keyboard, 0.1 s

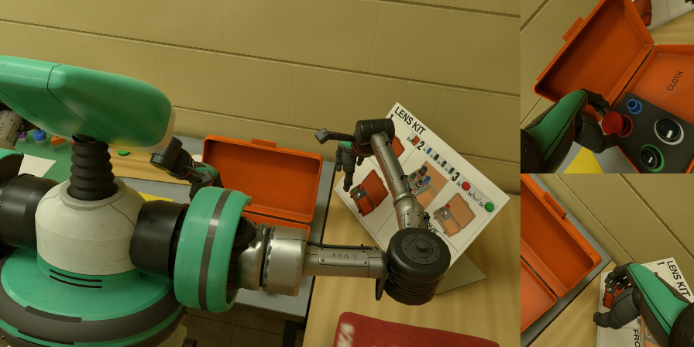R 240 762 1007, 0 100 0, -5 0 100, 60, tips 15 9 125, 21 84 125, 4 84 125, -12 85 122, -27 87 109. L -92 858 1001, -1 100 -1, -62 -1 -79, 40, tips 15 -19 124, 24 -75 126, 6 -74 125, -10 -43 56, -22 -42 51. Base. Camera 950, 3 60 80, 100 -5 0

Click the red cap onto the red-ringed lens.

L> d1 f2 w1 x15 thumb 0 -1 -1
